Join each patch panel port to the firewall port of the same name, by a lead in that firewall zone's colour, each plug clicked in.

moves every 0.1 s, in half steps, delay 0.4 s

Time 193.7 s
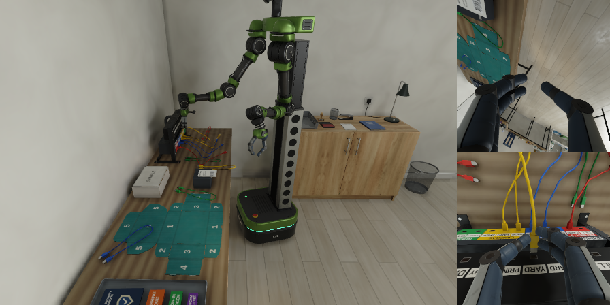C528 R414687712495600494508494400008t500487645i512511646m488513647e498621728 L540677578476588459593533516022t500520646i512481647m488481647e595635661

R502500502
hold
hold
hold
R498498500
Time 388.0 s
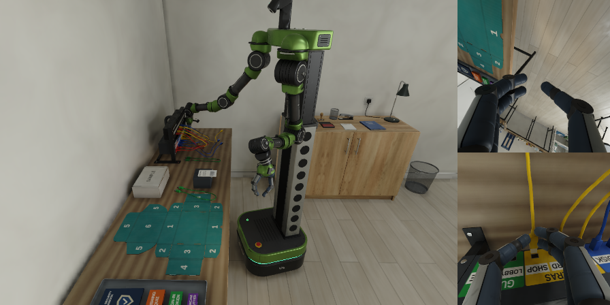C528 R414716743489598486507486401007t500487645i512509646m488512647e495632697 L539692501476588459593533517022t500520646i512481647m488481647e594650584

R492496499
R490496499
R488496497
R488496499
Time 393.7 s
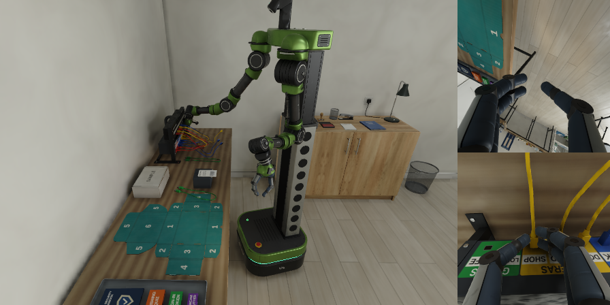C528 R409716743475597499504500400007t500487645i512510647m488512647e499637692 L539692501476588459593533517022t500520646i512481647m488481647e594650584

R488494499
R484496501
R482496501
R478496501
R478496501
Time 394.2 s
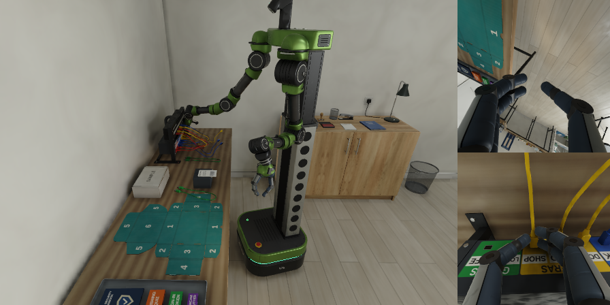C528 R409716743476597499504500400007t500487645i512510647m488512647e499637692 L539692501476588459593533517022t500520646i512481647m488481647e594650584

hold
hold
hold
hold
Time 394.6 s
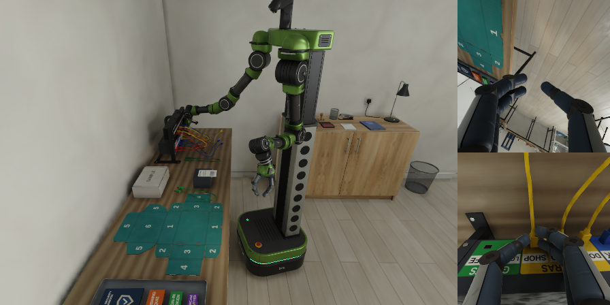C528 R409716743477597499504500400007t500487645i512510647m488512647e497635693 L540692501476588459593533517022t500520646i512481647m488481647e594650583

R492496499
R502496500
R502496500t500508497i500494497m500492497
R502496500t500499499i500503499m500501499
Rt500494501i500508500m500506500
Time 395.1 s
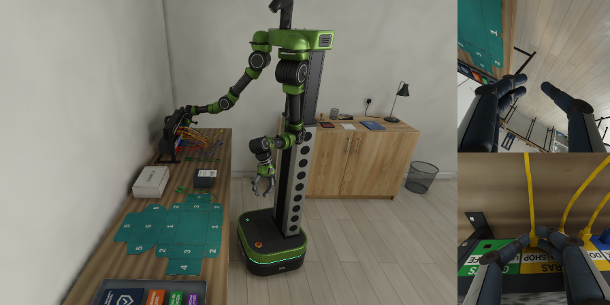C528 R408716743477597499504500400007t500487645i512510647m488512647e496635693 L540692501476588459593533517022t500520646i512481647m488481647e594650583

Rt500493500i500509500m500507499
Rt500494501i500508501m500506500
Rt500497500i500503500
hold
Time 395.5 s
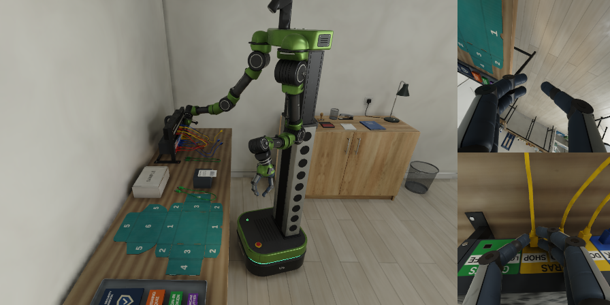C528 R408716743476597499504500400010t500485645i512512646m488513647e498636693 L539692501476588458593533517022t500520646i512481647m488481647e594650583

Rt500501500
R502498498t500501500m500499500
hold
hold
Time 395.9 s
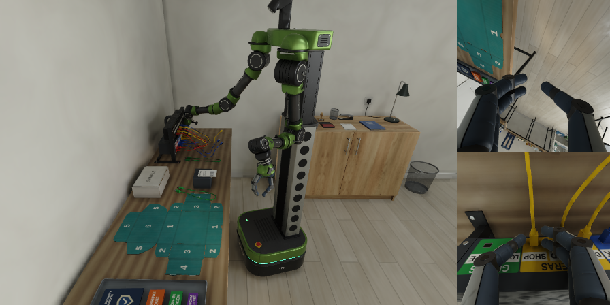C528 R408716743475597499504500400023t500479645i512520647m488519647e498636693 L539692501476588459593533517022t500520646i512481647m488481647e594650584

R514478499
R528456498
R548432495498500498500
R561414488
R564396476496500496500
R561382462494502496500
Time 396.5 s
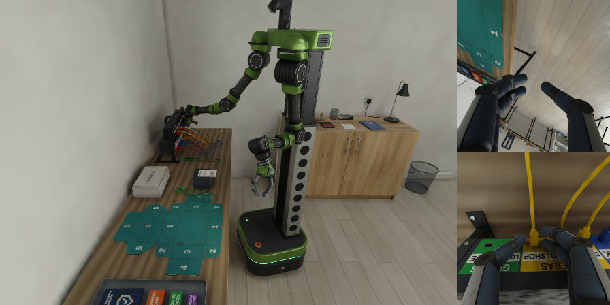C528 R409715743475597499504500400022t500480645i512519647m488519647e499637692 L539692501476588459593533517022t500520646i512481647m488481647e594650584

R552378443494502494500
R545382427494502494500
R535402404495502492500
R526424383495502492500
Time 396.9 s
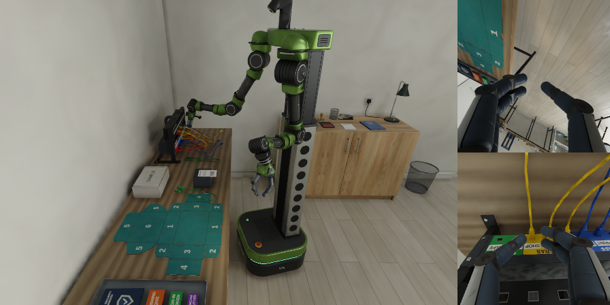C528 R418701741476597498504499400022t500480645i512519647m488519647e509643689 L539692501476588458593533517022t500520646i512481647m488481647e594650584

R515452365
R508474356496502494500
R502490352496502494500
R500496350497502492500
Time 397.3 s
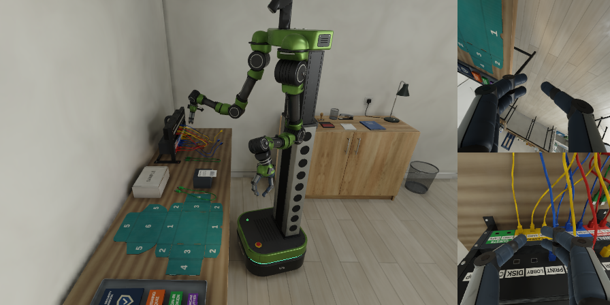C528 R424683729480598496503496400022t500480645i512519647m488519647e514646684 L539692501476588458593533517022t500520646i512481647m488481647e594650584

R498498350
R498500350500502494500
R498504352500502494500
R498514354500502494500
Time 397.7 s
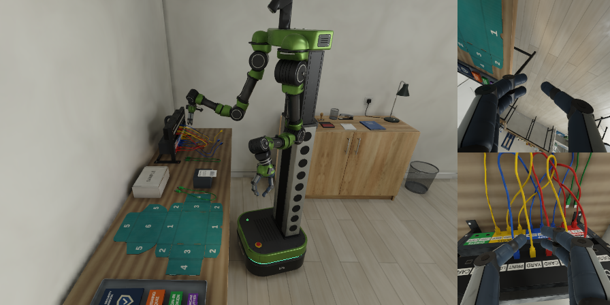C528 R426679707483598495502495400022t500480645i512519647m488519647e516648678 L539692501476588459593533517022t500520646i512481647m488481647e594650584

R497538363500502494500
R496564377502502494500
R495596401502502494500
R493616423502504494500
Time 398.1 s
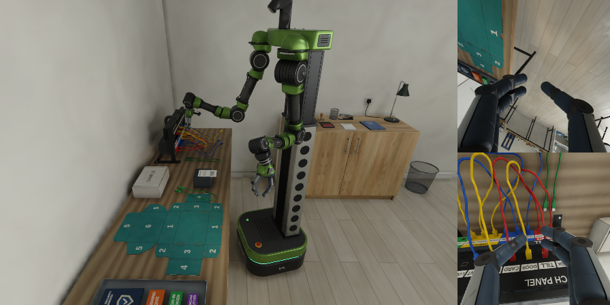C528 R425679683486599495500495400022t500480645i512519647m488519647e516648671 L539692501476588459593533517022t500520646i512481647m488481647e594650584

R492624445502504496500
R493624459504502496500
R496614474
R499600482504502498500
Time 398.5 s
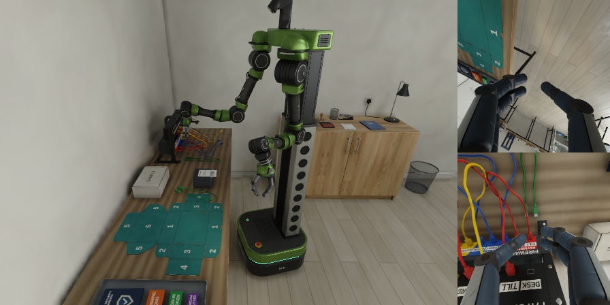C528 R424690664490599497499497400022t500480645i512519647m488519647e514647664 L539692501476588459593533517022t500520646i512481647m488481647e594650584

R501582490
R502564494
R502540500
R502520500
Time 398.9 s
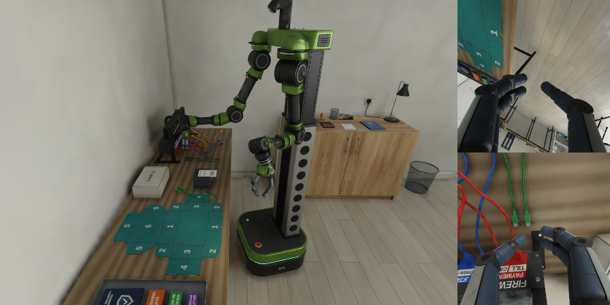C528 R423710658492600499497499400022t500480645i512519647m488519647e510645661 L539692501476588459593533517022t500520646i512481647m488481647e594650584

hold
hold
hold
hold
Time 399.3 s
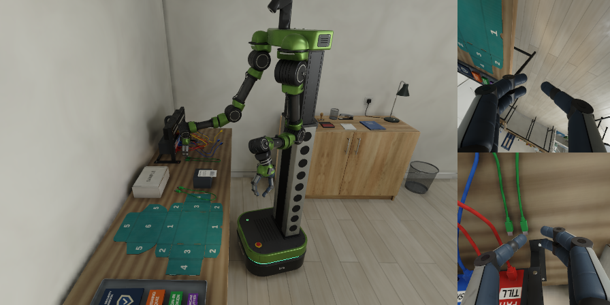C528 R422720657492600500496500400022t500480645i512519647m488519647e508644660 L539692501476588459593533517022t500520646i512481647m488481647e594650584

hold
hold
hold
R500498502
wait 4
R508508505498496500500
R511518509494492500500
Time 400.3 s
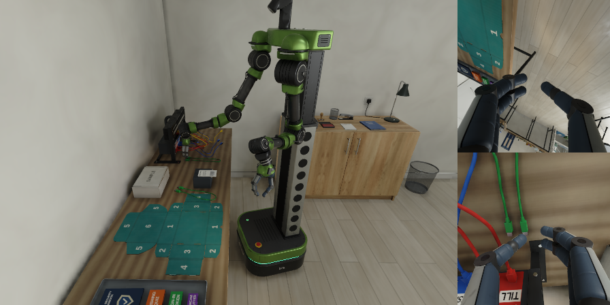C528 R422721657492600500497500400022t500480645i512519647m488519647e507644660 L539692501476588459593533517022t500520646i512481647m488481647e594650584

R511532511
R505542510
R503544518
R502542528
R502536528
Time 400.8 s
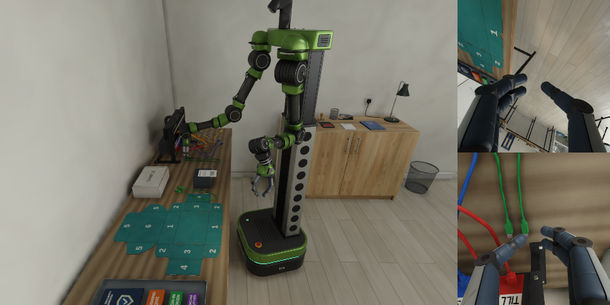C528 R423722657493600498499498400022t500480645i512519647m488519647e508644660 L539692501476588459593533517022t500520646i512481647m488481647e594650584

R503534520
R503524510
hold
Rt500499500
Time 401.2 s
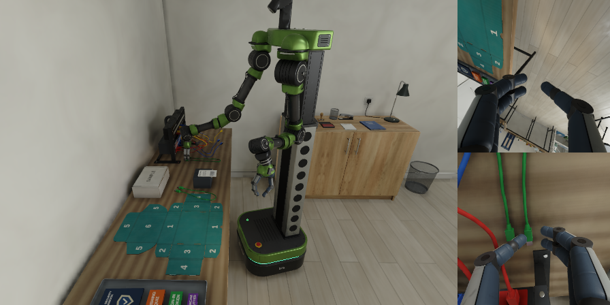C528 R423729660493600497500497400022t500480645i512519647m488519647e507644661 L539692501476588459593533517022t500520646i512481647m488481647e594650584

hold
Rt500503500i500496500m500496500
R502500502498500500500t500504500i500495500m500495500
Rt500504500m500495500
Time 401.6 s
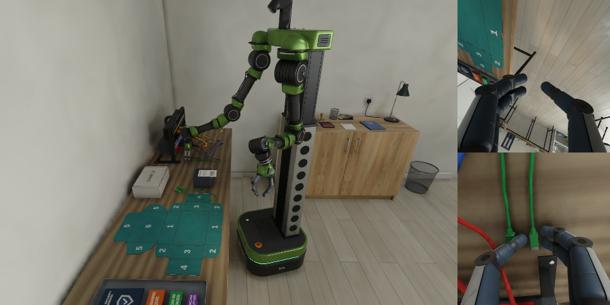C528 R424733662492600497500497400021t500480645i512519647m488519647e506643662 L539692501476588459593533517022t500520646i512481647m488481647e594650584

Rt500504500i500495500m500495500
Rt500504500i500495500m500495500
Rt500504500i500495500m500495500
Rt500499500i500495500m500500499
Rt500504499i500497499m500496498
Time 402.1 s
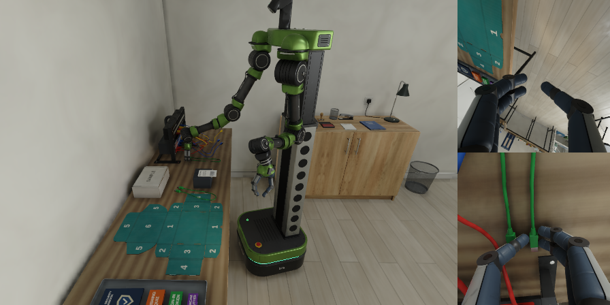C528 R424733662493600497500497400013t500484645i512515647m488514647e506643662 L539692501476588459593533517022t500520646i512481647m488481647e594650584

Rt500510496i500493497m500491496
Rt500515493i500489495m500487495
Rt500516493i500489495m500486495
hold
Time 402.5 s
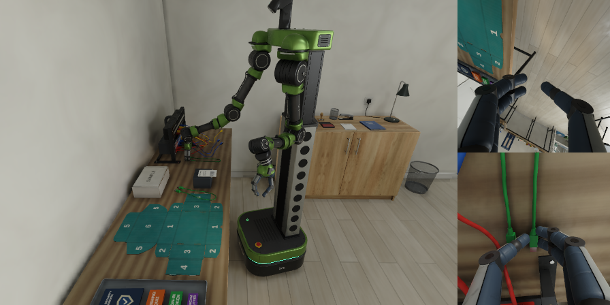C528 R424733662492600497500497400010t500485646i512511647m488513647e506643662 L539692501476588459593533517022t500520646i512481647m488481647e594650584

Rt500514494
hold
hold
R500492500500500502500
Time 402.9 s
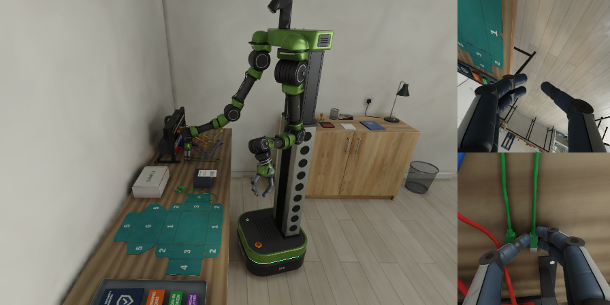C528 R424733662493600497500497400007t500487645i512510646m488512647e506643662 L539692501476588459593533517022t500520646i512481647m488481647e594650584

R502484500
R502470500502500504500
R502458500504500506500
R504446498503500510500
R506434498503500512500
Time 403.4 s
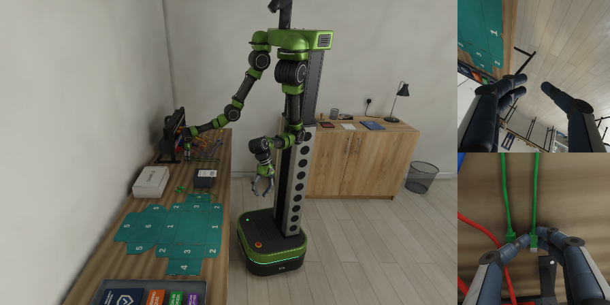C528 R424733662492600497500497400007t500487645i512510646m488512647e506643662 L539692501476588459593533517022t500520646i512481647m488481647e594650584

R512422497503502514500
R514410495503502516500
R518398495505504518500
R520388495505504520500
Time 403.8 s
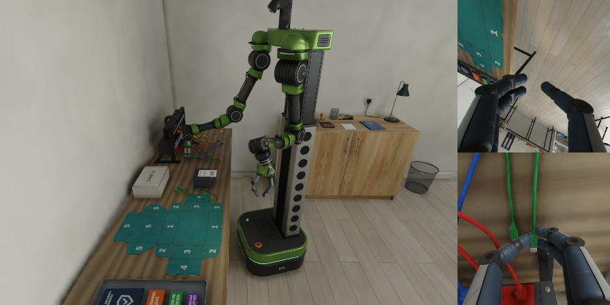C528 R424726662489599498500498400007t500487645i512510646m488512647e510645662 L539692501476588459593533517022t500520646i512481647m488481647e594650584

R524376494504506522500
R529366492502508526500
R533360492500510530500
R535358492498514532500
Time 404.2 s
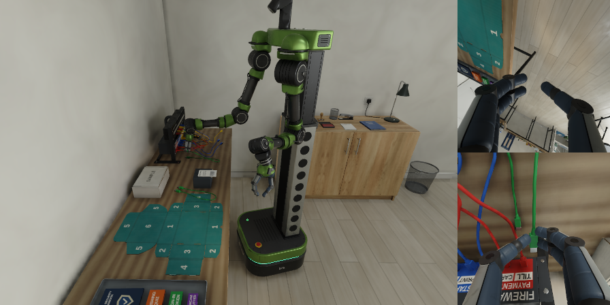C528 R425712662480598500499500400007t500487645i512510646m488512647e519649663 L539692501476588459593533517022t500520646i512481647m488481647e594650584

R537360490496516536500
R537362490491518540500
R539368491489520541500
R539370491487522545500
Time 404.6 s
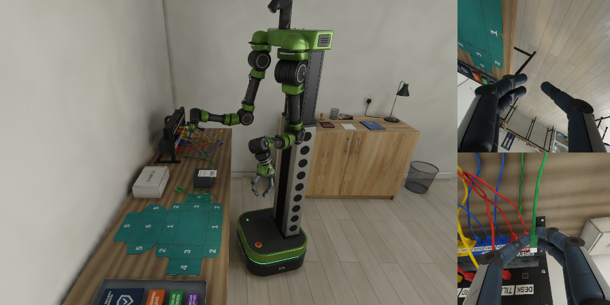C528 R429691661465594503494501400007t500487645i512510646m488512647e528652665 L539692501476588459593533517022t500520646i512481647m488481647e594650584

R539374491483522547500
R539378491481524551500
R537382490478524553500
R537388492476526557500
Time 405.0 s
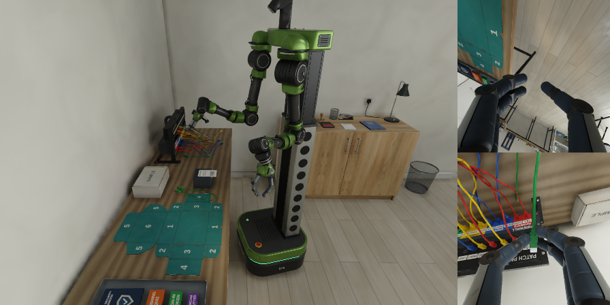C528 R434669659446584504485494401007t500487645i512510646m488512647e536653666 L539692501476588459593533517022t500520646i512481647m488481647e594650584

R535390492476528559500
R535392492474528560500
R533396492474528562500
R533398492474528562500
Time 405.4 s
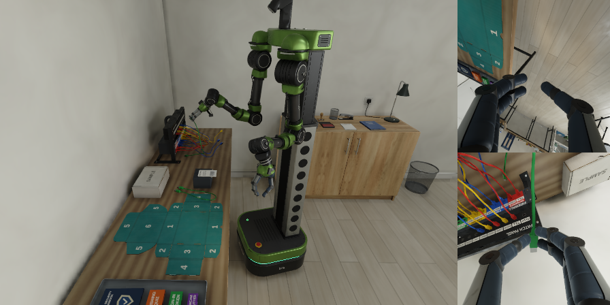C528 R440649657426567504476479405007t500487645i512510646m488512647e542654668 L539692501476588459593533517022t500520646i512481647m488481647e594650583

R532400494474530562500
R534402496474532562500
R538408499472532562500
R540412503472532560500
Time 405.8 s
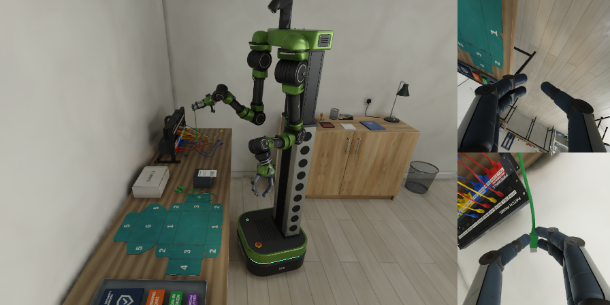C528 R444631656409540510472457414007t500487645i512510646m488512647e548654670 L539692501476588459593533517022t500520646i512481647m488481647e594650583

R543420509472532560500
R545426515472534558500
R547434521470534558500
R548440527470536558500
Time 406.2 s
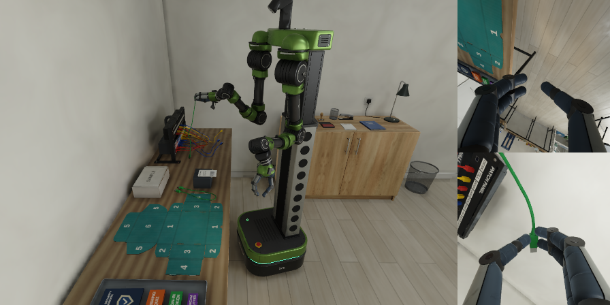C528 R449615656403510523477436426007t500487645i512510646m488512647e550654671 L539692501476588459593533517022t500520646i512481647m488481647e594650583

R550450535468536558500
R547458541468536556500
R545466551466536556500
R542474559466536554500
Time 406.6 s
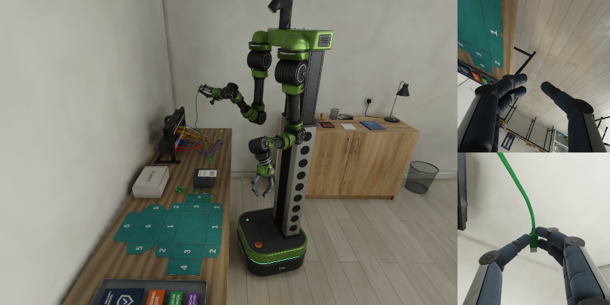C528 R456603658410484540488420441007t500487645i512510646m488512647e550654671 L539692501476588459593533517022t500520646i512481647m488481647e594650583

R537482569464536554500
R531488576464534554500
R523492582462532556500
R516496587462532556500
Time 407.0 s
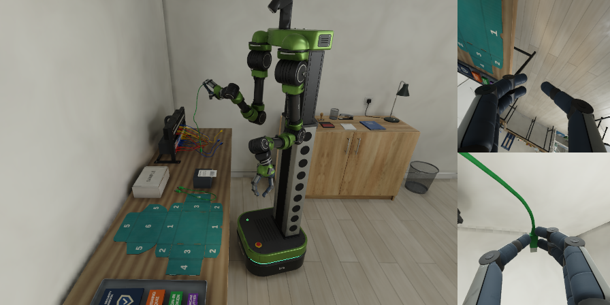C528 R464596665428468561504410458007t500487645i512510646m488512647e549654671 L539692501476588459593533517022t500520646i512481647m488481647e594650583

R508498593462530556500
R501500598462526556500
R493500606460524555500
R487500609460522555500
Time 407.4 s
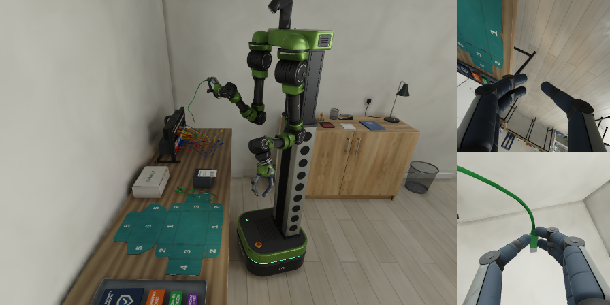C528 R469594678451464580525407473007t500487645i512510646m488512647e549654671 L539692501476588459593533517022t500520646i512481647m488481647e594650583

R478500613458518555500
R472500616458516557500
R470498620458514557500
R471496624456512557500
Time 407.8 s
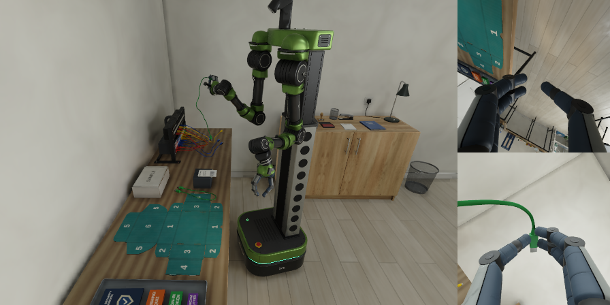C528 R469594694475471592550414487007t500487645i512510646m488512647e548654670 L539692501476588459593533517022t500520646i512481647m488481647e594650583

R477494627454512555500
R483490629454512553500
R495484628452512553500
R505482627450512551500
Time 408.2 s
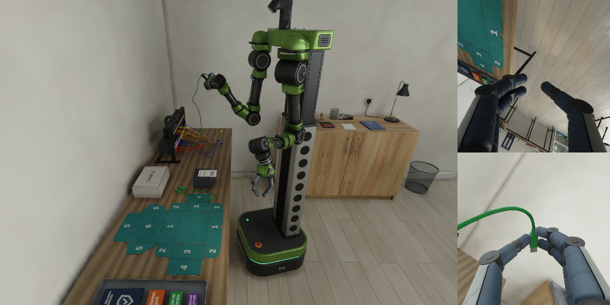C528 R465594712491488599574432499007t500487645i512510646m488512647e540654668 L539692501476588459593533517022t500520646i512481647m488481647e594650583

R518478621449514549500
R526478618449514547500
R539480609447518544500
R545482603447520542500
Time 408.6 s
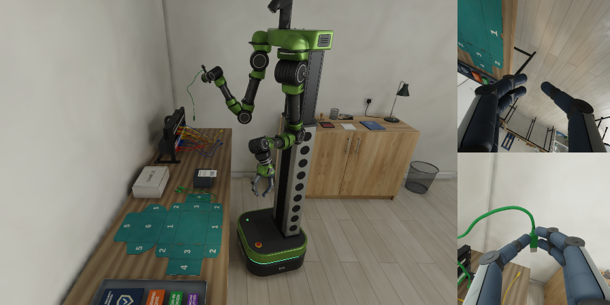C528 R462594733498512599590458507007t500487645i512510646m488512647e528652672 L539692501476588459593533517022t500520646i512481647m488481647e594650583

R545486599445522538500
R540488597444524534500
R530494594442528530500
R522498590442530526500
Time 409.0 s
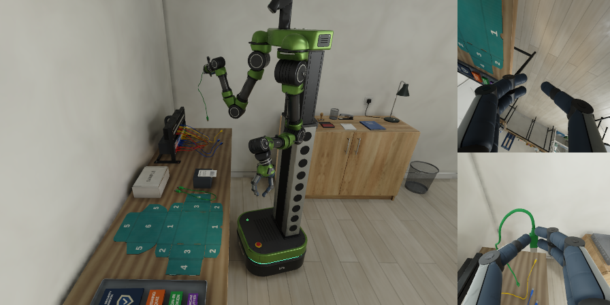C528 R466592751500540592599484507007t500487645i512510646m488512647e515647685 L539692501476588459593533517022t500520646i512481647m488481647e594650584

R514504585442532524500
R506510583442534520500
R494516582442536520500
R484520581445536518500
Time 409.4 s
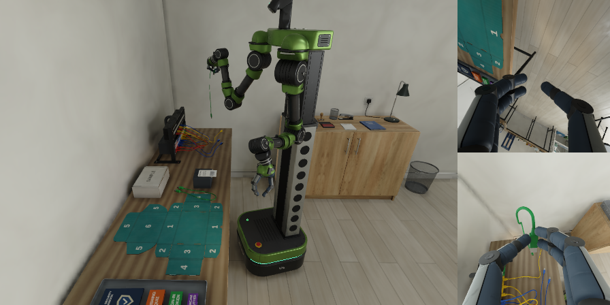C528 R472591766502567574600504494007t500487645i512510646m488512647e508638704 L539692501476588459593533517022t500520646i512481647m488481647e594650584

R475524578447536516500
R469524574451534515500
R467524566455530511500
R470522560461528509500
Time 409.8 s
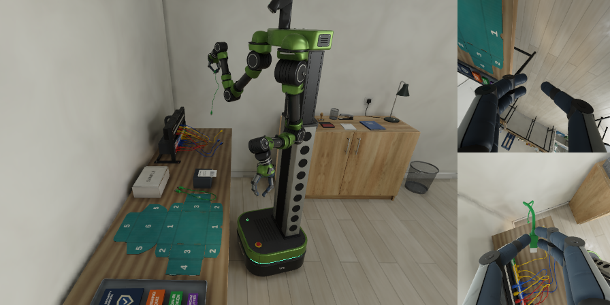C528 R472594780505587549596510473007t500487645i512510646m488512647e507628721 L539692501476588459593533517022t500520646i512481647m488481647e594650583

R473522550467524508500
R475520544471522508500
R479516537477520508500
R482512531483516507500
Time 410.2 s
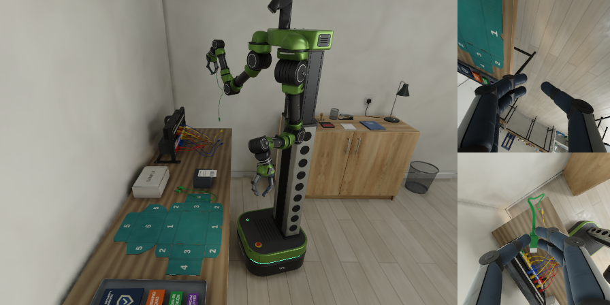C528 R467599791505598522588506454007t500487645i512510646m488512647e506618731 L539692501476588459593533517022t500520646i512481647m488481647e594650583

R486510523487514507500
R491506517492510505500
R495504510
R500500504
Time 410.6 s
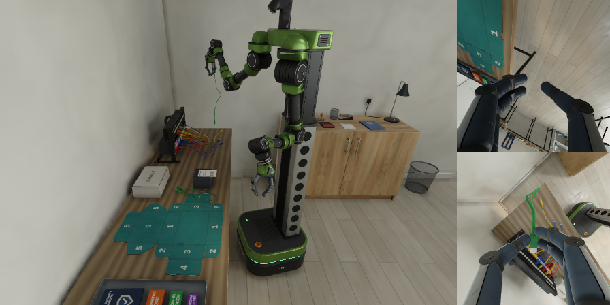C528 R462602798503600505582501442007t500487645i512510646m488512647e506611737 L539692501476588459593533517022t500520646i512481647m488481647e594650583

R502498500502502502500
hold
hold
hold
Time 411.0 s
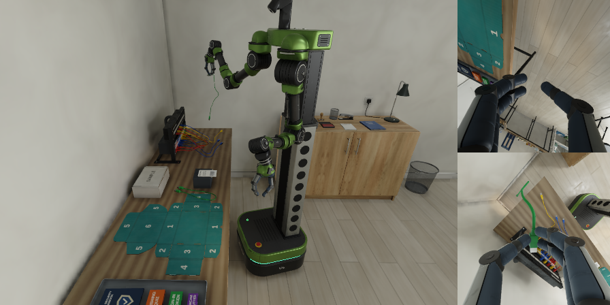C528 R460604801500600500578500438007t500487645i512510646m488512647e506609739 L539692501476588459593533517022t500520646i512481647m488481647e594650583

hold
hold
R504498496
R504498494
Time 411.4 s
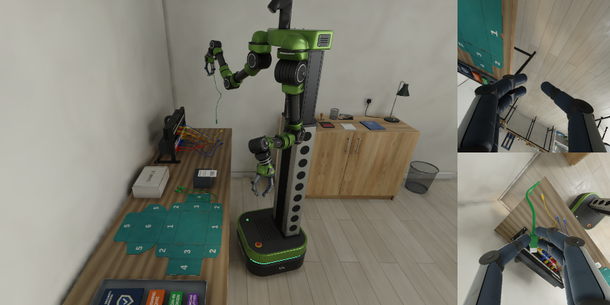C528 R460604801500600501578501437007t500487645i512510646m488512647e506609738 L539692501476588459593533517022t500520646i512481647m488481647e594650583

hold
hold
hold
hold
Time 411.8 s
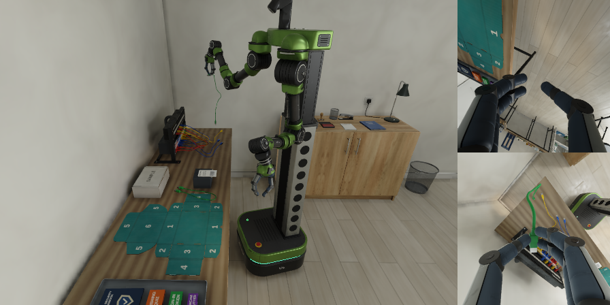C528 R460604801500600501578501437007t500487645i512510646m488512647e506609738 L539692501476588458593533517022t500520646i512481647m488481647e594650583

hold
hold
R504496498
hold
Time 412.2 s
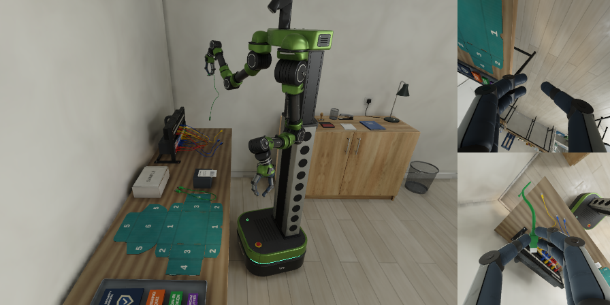C528 R460604801500600501578501437007t500487645i512510646m488512647e506610738 L539692501476588459593533517022t500520646i512481647m488481647e594650583

hold
hold
hold
hold
